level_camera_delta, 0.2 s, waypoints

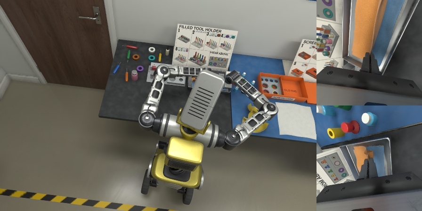R 540 1327 954, 5 91 41, -11 41 -91, 3. L 373 1327 973, 4 91 41, -10 41 -91, 2. Base. Camera 1387, 5 87 49, 100 -6 0

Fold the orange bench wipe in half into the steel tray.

R499511491498500501497 L499511491498500500501 B500500500
